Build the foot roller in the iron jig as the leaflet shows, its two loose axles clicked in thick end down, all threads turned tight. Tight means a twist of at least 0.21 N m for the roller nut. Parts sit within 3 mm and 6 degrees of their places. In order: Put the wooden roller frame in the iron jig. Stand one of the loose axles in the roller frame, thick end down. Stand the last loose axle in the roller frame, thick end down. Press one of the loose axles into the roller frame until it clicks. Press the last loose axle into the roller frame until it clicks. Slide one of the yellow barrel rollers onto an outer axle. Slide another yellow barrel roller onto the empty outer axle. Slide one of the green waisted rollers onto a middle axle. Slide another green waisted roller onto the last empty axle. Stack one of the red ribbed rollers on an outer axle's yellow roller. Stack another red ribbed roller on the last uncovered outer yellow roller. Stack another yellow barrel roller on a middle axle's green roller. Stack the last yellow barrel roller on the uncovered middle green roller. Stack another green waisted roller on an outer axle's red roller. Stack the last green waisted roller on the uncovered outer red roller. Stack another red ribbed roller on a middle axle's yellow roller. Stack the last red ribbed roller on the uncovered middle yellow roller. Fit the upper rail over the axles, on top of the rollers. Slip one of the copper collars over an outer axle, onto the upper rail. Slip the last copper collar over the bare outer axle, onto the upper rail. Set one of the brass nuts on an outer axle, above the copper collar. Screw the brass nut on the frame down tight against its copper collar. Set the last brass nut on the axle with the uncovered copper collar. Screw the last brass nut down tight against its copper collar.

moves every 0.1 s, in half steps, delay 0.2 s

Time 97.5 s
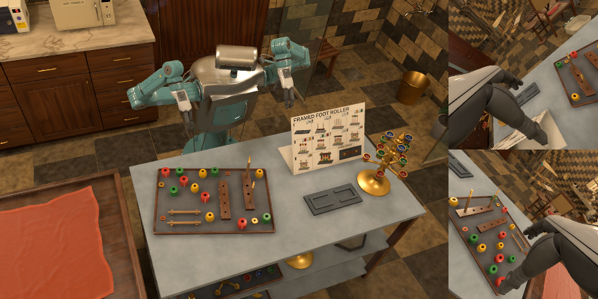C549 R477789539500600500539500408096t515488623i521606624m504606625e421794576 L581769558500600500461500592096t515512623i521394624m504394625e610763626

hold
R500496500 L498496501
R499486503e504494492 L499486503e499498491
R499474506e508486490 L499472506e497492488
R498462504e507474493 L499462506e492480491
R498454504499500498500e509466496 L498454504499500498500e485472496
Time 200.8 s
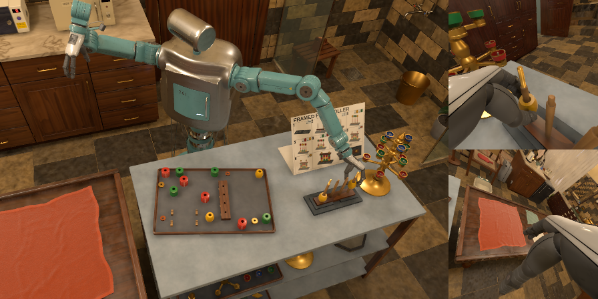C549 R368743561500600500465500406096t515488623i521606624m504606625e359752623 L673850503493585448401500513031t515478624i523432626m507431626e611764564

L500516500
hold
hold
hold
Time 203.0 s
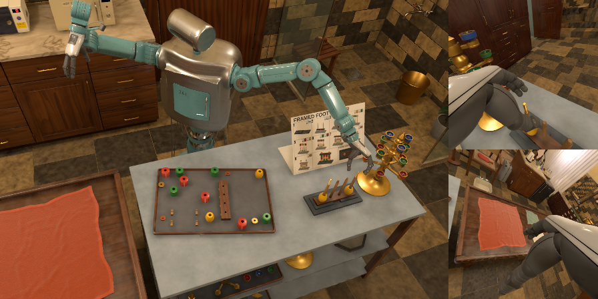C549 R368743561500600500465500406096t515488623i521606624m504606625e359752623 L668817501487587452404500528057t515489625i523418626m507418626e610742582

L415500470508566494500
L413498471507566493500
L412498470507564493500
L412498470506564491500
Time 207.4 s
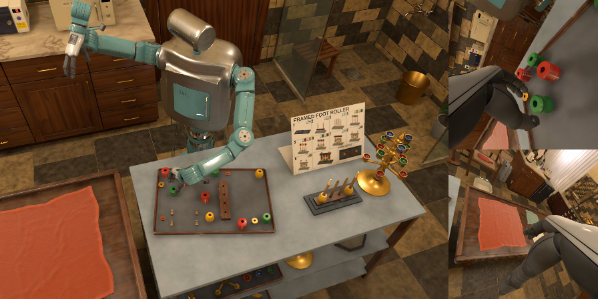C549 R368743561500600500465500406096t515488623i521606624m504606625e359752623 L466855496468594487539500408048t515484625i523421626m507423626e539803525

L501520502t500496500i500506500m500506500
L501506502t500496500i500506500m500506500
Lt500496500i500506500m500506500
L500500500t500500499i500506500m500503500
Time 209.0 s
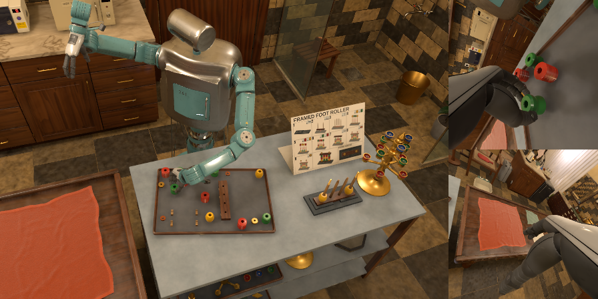C549 R368743560500600500465500406096t515488623i521606624m504606625e359752623 L472850496470594483549499413032t515478624i524431625m506432626e546804525

L612444502503444501500t500483496i499508498
L612446502503444501500t501481495i499509498m500510496
L612446502501444502500t501480495i499510498m500511496
L614446501500444500500
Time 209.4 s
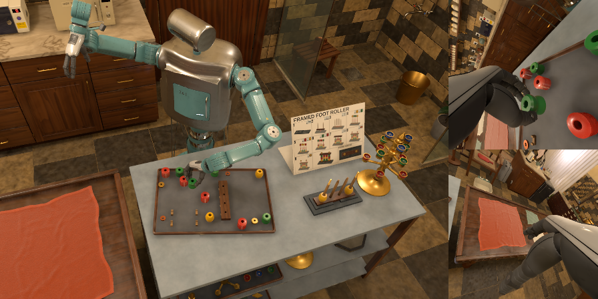C549 R368743561500600500465500406096t515488623i521606624m504606625e359753623 L493840496478594474576500436032t515478624i524431625m506432626e577798531

L614446501500444500500
L614448501500444500500
L615450500503442501500
L617452499503442501500
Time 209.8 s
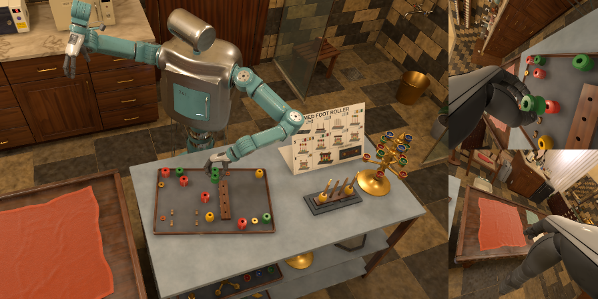C549 R368743561500600500465500406096t515488623i521606624m504606625e359752623 L518828496491594466596500473031t515478624i524432625m506432625e600787547

L619454498500442500500
L619460498500442500500
L619464498502440499500e533438589
L620468496502440499500e522446584
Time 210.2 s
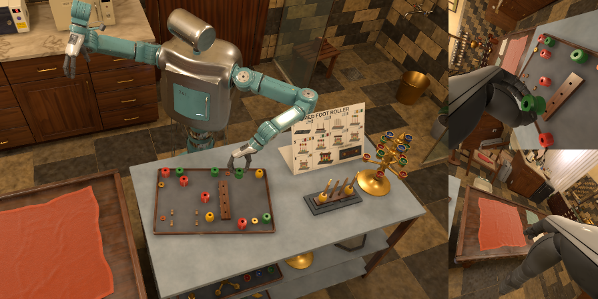C549 R368743561500600500465500406096t515488623i521606624m504606625e359752623 L544818495505594466599500516031t515478624i524432625m506432625e613771566

L623472497499438498500
L623478497499438498500
L623480497500438500500
L625484496500438500500
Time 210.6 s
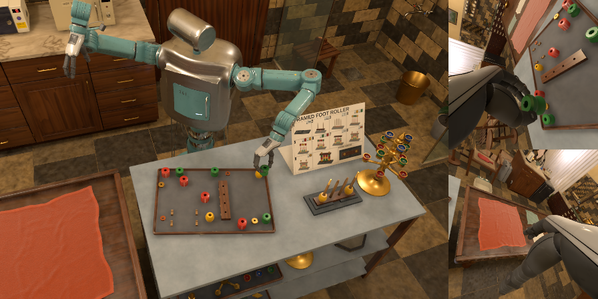C549 R368743561500600500465500406096t515488623i521606624m504606625e359752623 L571812495520594472581500558031t515478624i524432625m506432625e616759583

L626490495502438499500
L626494495502438499500
L626496495499438498500e496486512
L626498495499436498500e498494504
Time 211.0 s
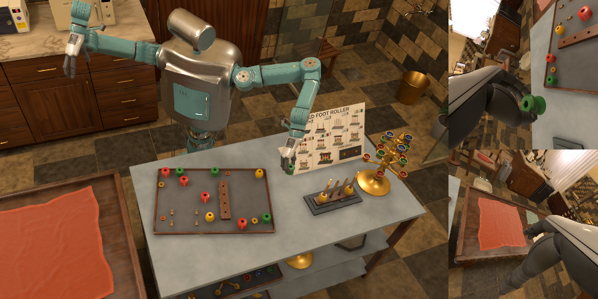C549 R368743561500600500465500406096t515488623i521606624m504606625e359752623 L598810495530594485547500589031t515478624i524432625m506432625e615753591

L626500495499436498500
L628500496502438499500
L629502495502438499500
L625508493499438498500
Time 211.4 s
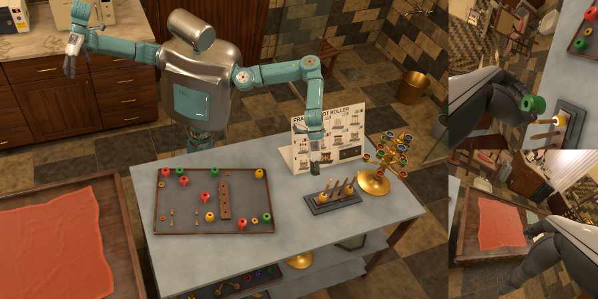C549 R368743561500600500465500406096t515488623i521606624m504606625e359752623 L626809494534594500501500600031t515478624i524432625m506432625e614752590

L614518494499444498500
L574532496501462497500
L535540498501482497500
L509528499
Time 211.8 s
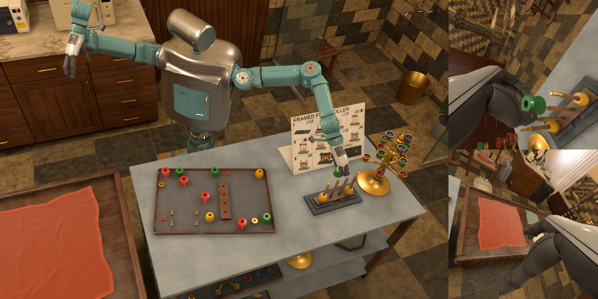C549 R368743560500600500465500406096t515488623i521606624m504606625e359752623 L649813494531594513463500593031t515478624i524432625m506432625e615756581

L500510500500500500500
hold
hold
L499516498497500499500
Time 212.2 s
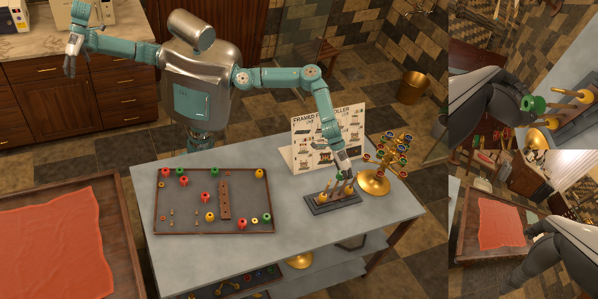C549 R368743561500600500465500406096t515488623i521606624m504606625e359752623 L650816494532594513461500592031t515478624i524432625m506432625e615757580

L499530498496500501500
L499540498
L500548500
L500568500
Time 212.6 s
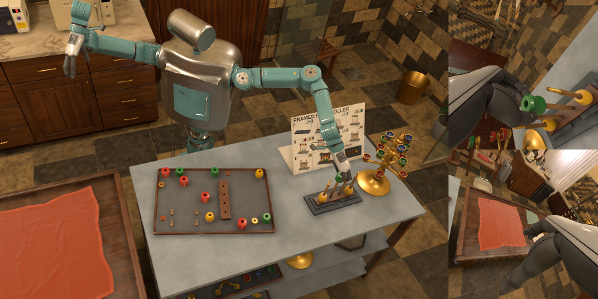C549 R368743561500600500465500406096t515488623i521606624m504606625e359752623 L650822494531594511461502592031t515478624i524432625m506432625e615757580

L500582500
L500574500
L500552500
L500526500
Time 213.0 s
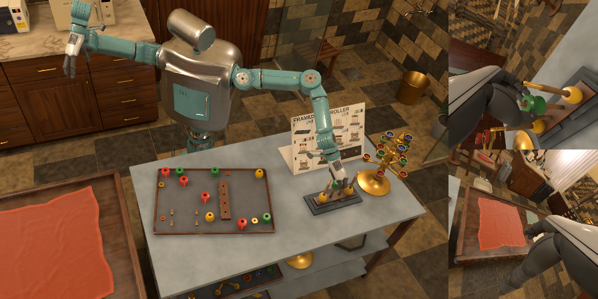C549 R368743560500600500465500406096t515488623i521606624m504606625e359752623 L650837494531594512461502592031t515478624i524432625m506432625e615762576

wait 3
Lt501490498i499505499m500506498
L500498500t499500500i500501500m500501500
Lt500501500i500499500m500499500
L500498500t500501500i500498500m500498500
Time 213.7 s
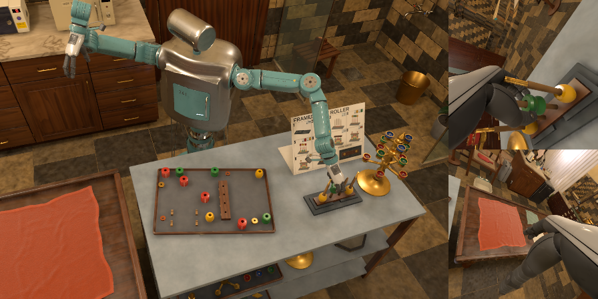C549 R368743561500600500465500406096t515488623i521606624m504606625e359752623 L650840494531594512461502592032t515479624i524431626m507432625e615763575

L500496500t500501500i500497500m500497500
L500492500t500502500i500497500m500497500
L500476500t500508500i500491500m500491500
L500454500t500509500i500489500m500489500
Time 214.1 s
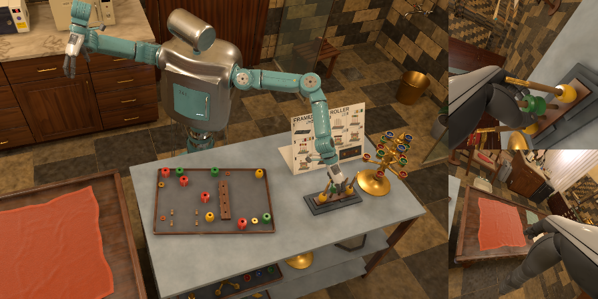C549 R368743561500600500465500406096t515488623i521606624m504606625e359752623 L650840494531594512461502592037t515481625i524429626m507429626e615763575

L500420500t500506500
L494398502500504500500
L460414508499524503500i499499500e501466545
L422448516499546506500e501468555
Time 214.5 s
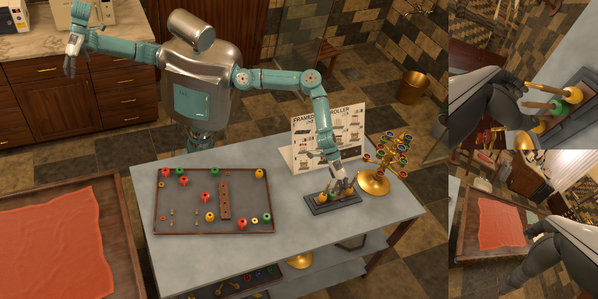C549 R368743560500600500465500406096t515488623i521606624m504606625e359752623 L650827494531594511461502592055t515488625i524418626m507419626e615757580

L401476521499558506500e499474556
L392494522502564506500
L389502521502566506500
L389502521501566509500
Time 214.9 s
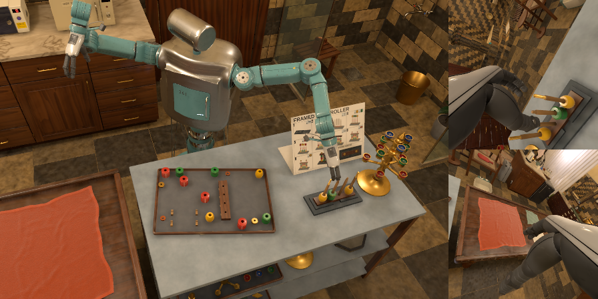C549 R368743561500600500465500406096t515488623i521606624m504606625e359752623 L633816497531595500494502600056t515489625i524418626m507418626e615752591

L386502521503566508500
L386502521503566508500
L388504520504566507500
L390506518504566507500
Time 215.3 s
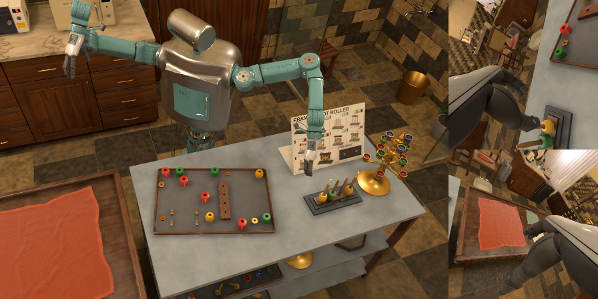C549 R368743561500600500465500406096t515488623i521606624m504606625e359752623 L606816501523597487547501588056t515489625i523418626m507418626e615754597

L387508518506568506500
L387510518506568506500
L389512517506566506500
L390514518507566503500
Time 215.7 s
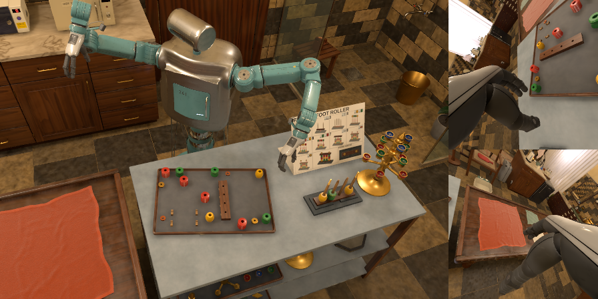C549 R368743561500600500465500406096t515488623i521606624m504606625e359752623 L585817505513598482580501560056t515489625i523418626m507418626e617761593

L390516518507566503500
L390518518507566503500
L390522516507564500500
L390524516506564498500
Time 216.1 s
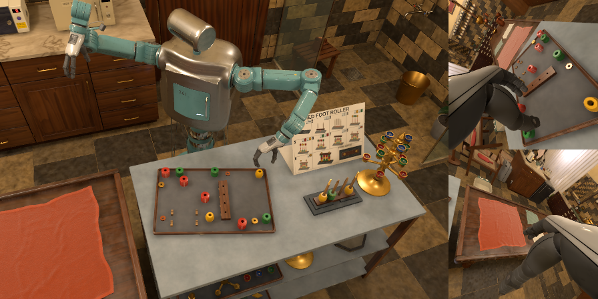C549 R368743561500600500465500406096t515488623i521606624m504606625e359752623 L558821509501599483600501509056t515489625i523418626m507418626e616768578

L389528517506564498500
L389530517507566500500
L389532517506566498500
L389536517505564497500e412546393
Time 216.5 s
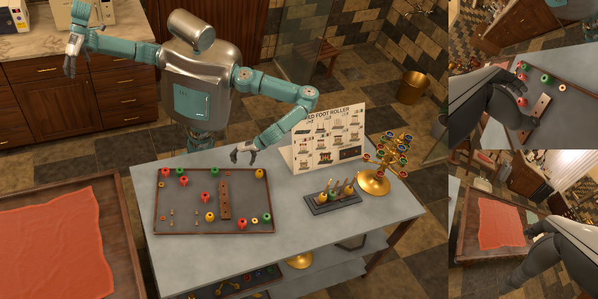C549 R368743561500600500465500406096t515488623i521606624m504606625e359752623 L537826513496599488594500467056t515489625i523418626m507418626e607778555

L389538517505564497500
L389538517504566495500
L387540518504566495500
L385538519502564496500
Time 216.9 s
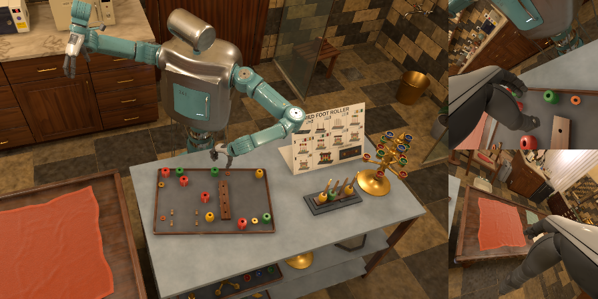C549 R368743561500600500465500406096t515488623i521606624m504606625e359752623 L513834517494600495568500426056t515489625i523418626m507418626e585788534

L385538519502564496500e347522448
L385540519501564494500e339514464
L387540518498564494500e335512483
L397542518499560496500e342510502
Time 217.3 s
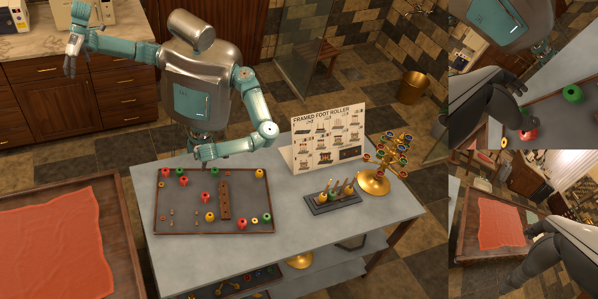C549 R368743561500600500465500406096t515488623i521606624m504606625e359752623 L489842520497600500525501403056t515489625i523418626m507418626e553794522

L430542513499540498500
L464540507497520499500
L489526502
hold
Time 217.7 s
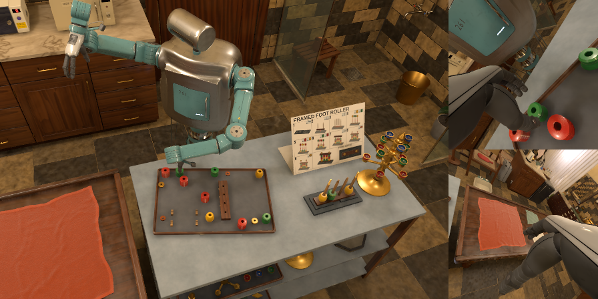C549 R368743561500600500465500406096t515488623i521606624m504606625e359752623 L471851524500600501489501401056t515489625i523418626m507418626e528797524

L500500500500500500500
hold
hold
L500512500t501497500i500502500m500504500
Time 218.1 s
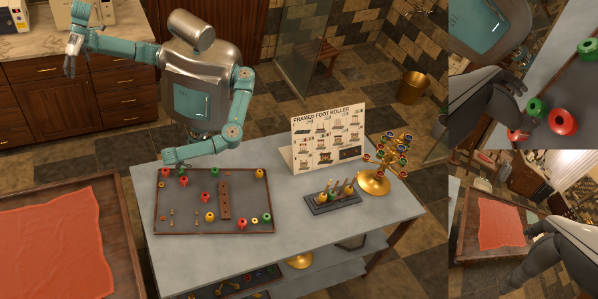C549 R368743561500600500465500406096t515488623i521606624m504606625e359752623 L470854524500600500487500401056t515489625i523418626m507418626e527797524

L499524503t501495500i500504500m500506500
L499530503i500505500
L499526503t500496500i500505500m500506500
L501516502t500496500i500505500m500506500
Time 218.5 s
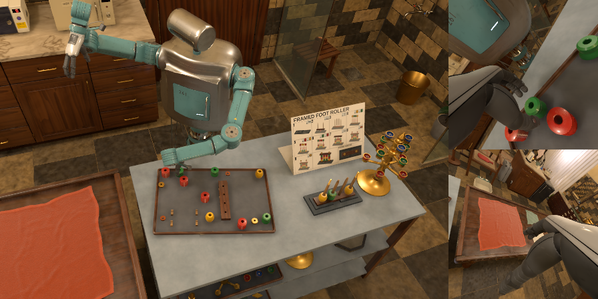C549 R368743561500600500465500406096t515488623i521606624m504606625e359752623 L470857524500600500487500401050t515486625i523420626m507422626e527799525

Lt500496500i500506500m500506500
Lt500496500i500506500m500506500
Lt500496500i500506500m500506500
Lt500496500i500506500m500506500
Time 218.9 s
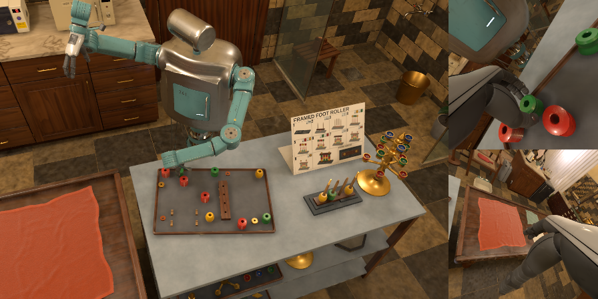C549 R368743561500600500465500406096t515488623i521606624m504606625e359752623 L470860524500600500487500401039t515481625i523427626m507429626e527800525

Lt499500500i500506500m500501499
Lt500498500i500502500m500502499
Lt500490498i500504499m500505498
Lt501482496i499506498m500509497
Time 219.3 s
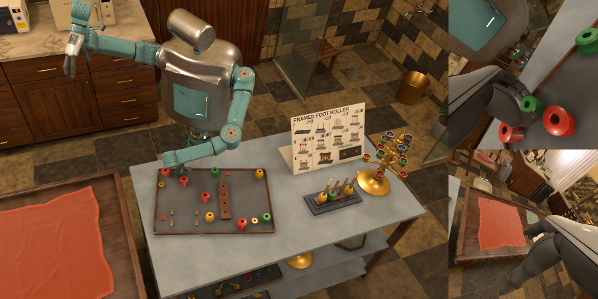C549 R368743561500600500465500406096t515488623i521606624m504606625e359752623 L470860524500600500487500401035t515482625i524432626m507432626e527800525

Lm499508498
L500496500i499507498m499509498
L500480500500498500500t501484497i499508498m499509497
L509460499500494500500
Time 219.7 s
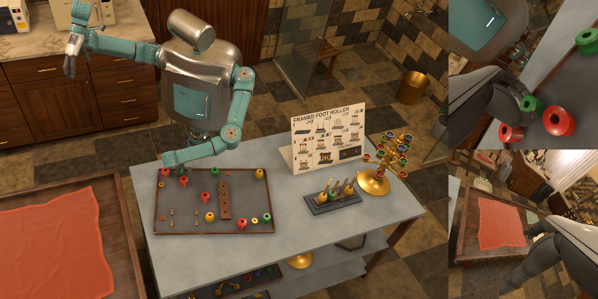C549 R368743561500600500465500406096t515488623i521606624m504606625e359752623 L470860524500600500487500401032t515479624i524432626m506432626e527800525

L543448493500476500500t501484497
L579442488500458500500t501483497m500509497e621478484
L604446486500444500500t501481496i499509498m500510497e651476495
L613450485501438502500t501479495i499510497m500511496e658476513
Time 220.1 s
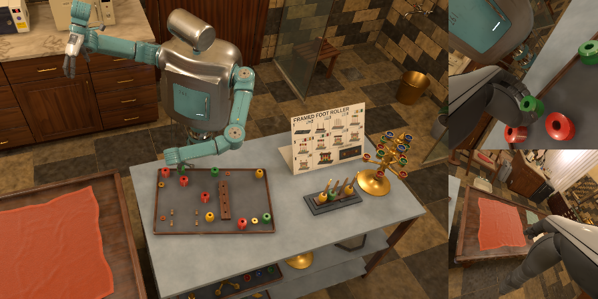C549 R368743561500600500465500406096t515488623i521606624m504606625e359752623 L476851523500600500500500400032t516479624i524433626m506433626e541796522

L615454485503436501500t501478495e655476531
L617456484502436499500e647472546
L617456484502438499500e637466560
L617454484500438500500e625462572
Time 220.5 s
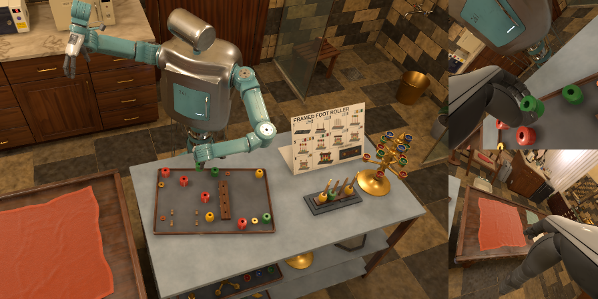C549 R368743561500600500465500406096t515488623i521606624m504606625e359752623 L500840520500600500544500410031t516479625i524433625m506433626e575791528

L616456483500436500500e617456585
L616458483502436499500
L619460483502436499500
L619462483500436500500
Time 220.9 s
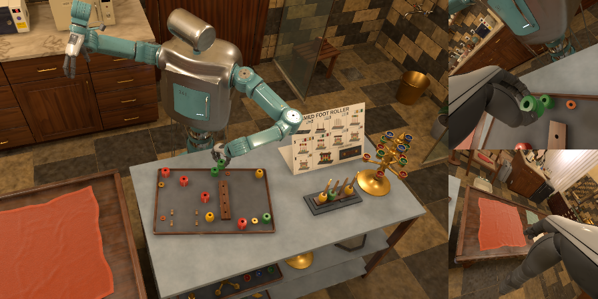C549 R368743561500600500465500406096t515488623i521606624m504606625e359753623 L525831517500600499580500440031t516479625i524433625m506433626e600782546

L619464483500436500500
L619466483500436500500
L619472483500436500500
L620476485500434500500
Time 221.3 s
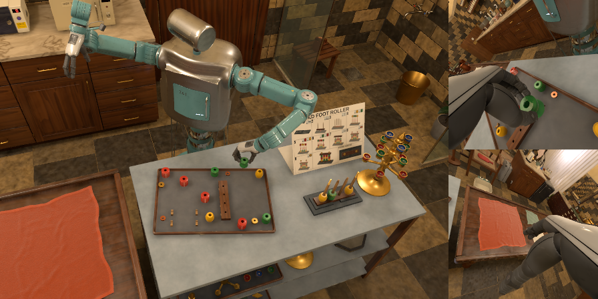C549 R368743561500600500465500406096t515488623i521606624m504606625e359753623 L550822513500600500599500484031t516479625i524433625m506433626e613772568

L620480485502434499500
L619482483502436499500e510482565
L618484482499436498500
L619486483499434498500
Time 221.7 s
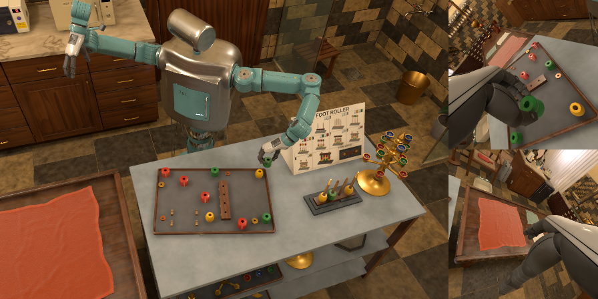C549 R368743561500600500465500406096t515488623i521606624m504606625e359752623 L576817510500600501594500533031t516479625i524433625m506433626e617766584

L620490485500434500500
L619494483500436500500
L619498483501436497500
L619498483501434497500
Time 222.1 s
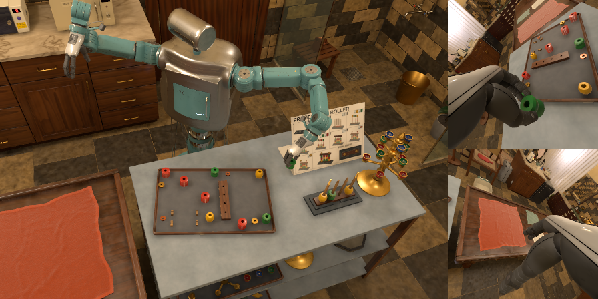C549 R368743561500600500465500406096t515488623i521606624m504606625e359752623 L605815506499600500564501577031t516479625i524433625m506433626e617763593

L619498483499434498500
L619500483499436498500
L618502482499436498500
L615500481499436498500
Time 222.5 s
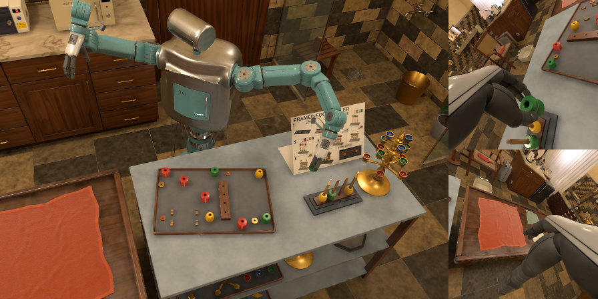C549 R368743561500600500465500406096t515488623i521606624m504606625e359752623 L628814503499600500525500597031t516479625i524433625m506433626e617760593

L615500481501436497500
L609502483502440499500
L580510487500456500500
L548516492499472498500
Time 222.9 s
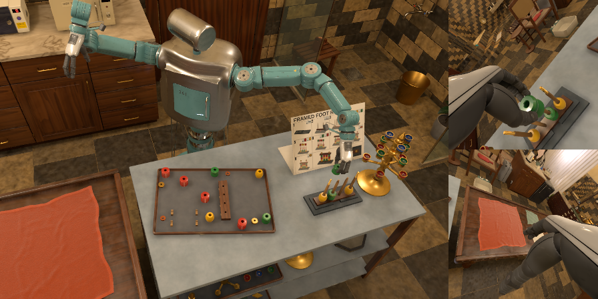C549 R368743561500600500465500406096t515488623i521606624m504606625e359752623 L656814499499600500473499596031t516479625i524433625m506433626e616760584

L519512497
hold
hold
L499500498
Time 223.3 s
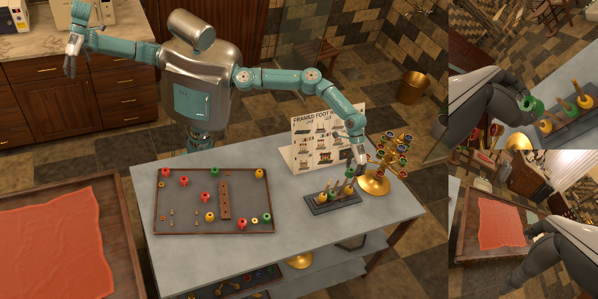C549 R368743561500600500465500406096t515488623i521606624m504606625e359752623 L662816498500600500461500592031t516479625i524433625m506433626e616762581

hold
L499508498501500497500
L498520497501500494500
L499530498
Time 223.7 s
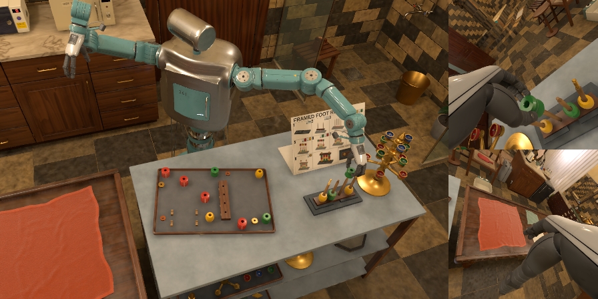C549 R368743561500600500465500406096t515488623i521606624m504606625e359752623 L662817498501600500462500592031t516479625i524433625m506433626e616762581

L500538500
L500552500
L499570498502500499500
L499582498
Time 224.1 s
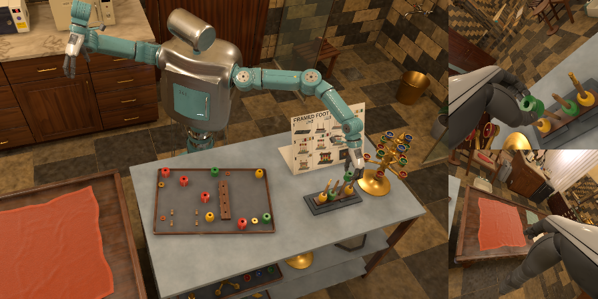C549 R368743561500600500465500406096t515488623i521606624m504606625e359752623 L662825498502600500462501592031t516479625i524433625m506433626e616763580

L500588500
L500578500
L500558500
L500534500
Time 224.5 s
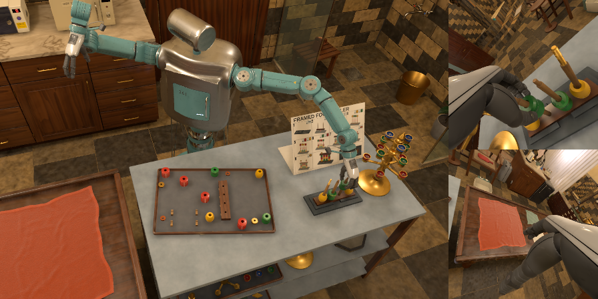C549 R368743561500600500465500406096t515488623i521606624m504606625e359752623 L662843497503600501462500592031t515479625i524433625m506433626e616769576

L500514500
hold
hold
L500498500t502484496i498508498m500508497
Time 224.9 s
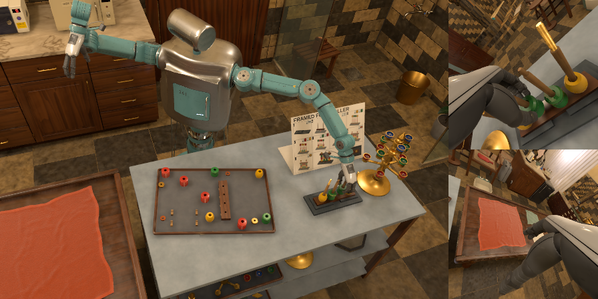C549 R368743561500600500465500406096t515488623i521606624m504606625e359752623 L662848497503600501462500592031t515479625i524433625m506433626e615771574

Lt500494499i499503499m500503499
L500498500t500501500i500499500m500499500
L500498500t500501500i501499500m500498500
L500496500t500501500i500498500m500498500
L500492500t500502500i500498500m500498500
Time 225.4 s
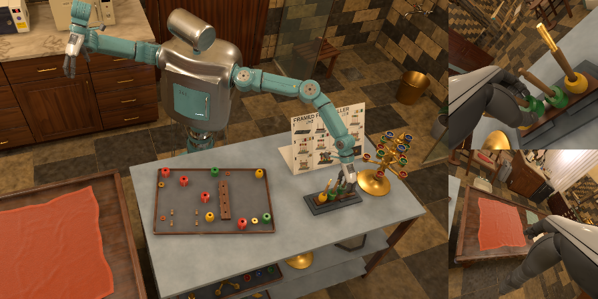C549 R368743561500600500465500406096t515488623i521606624m504606625e359752623 L662847497503600501462500592035t516481625i524432625m506431626e615771574

L500476500t500505500i500493500m500493500
L500456500t500509500i500488500m500488500
L501424502t500507500i500489500m500488500
L498398501t500504500
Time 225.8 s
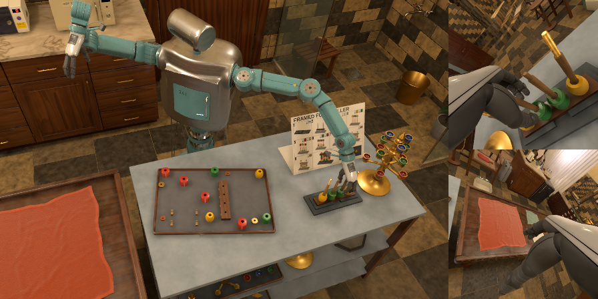C549 R368743560500600500465500406096t515488623i521606624m504606625e359752623 L662840497503600501462500592050t516487625i524423626m506422626e616769576

L486388500498504501500m500497499
L466398496499510503500
L430438492498520504500t500499500
L396478488499528506500
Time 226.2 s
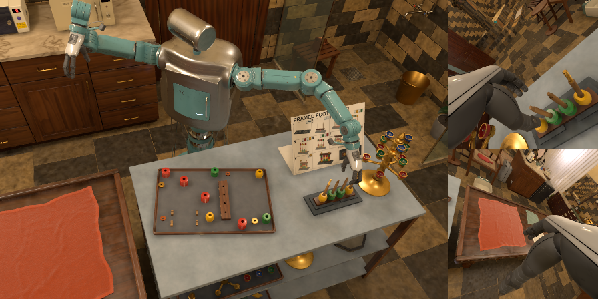C549 R368743561500600500465500406096t515488623i521606624m504606625e359752623 L659820497503600501465500594057t515490625i524418625m506417625e616761582

L380498486500534507500
L378502483498536508500
L376502484498534508500
L377502486500534507500
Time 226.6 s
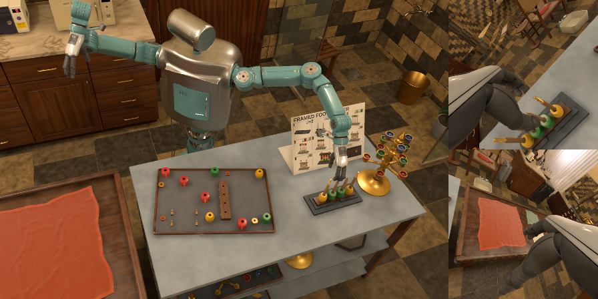C549 R368743561500600500465500406096t515488623i521606624m504606625e359752623 L635817494499600499487500599056t515489625i524418625m506417625e616758587

L377502486500536507500
L376502484501536509500
L377502486501534509500
L379502487500532507500
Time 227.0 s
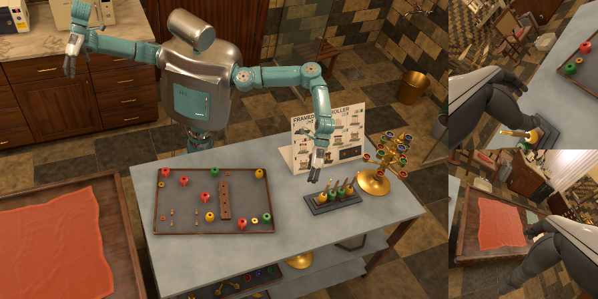C549 R368743561500600500465500406096t515488623i521606624m504606625e359752623 L608817491494600501513500599056t515489625i524418625m506417625e616759585

L379506492502530506500
L378508497503528508500
L377510500503526508500
L379512502503524508500
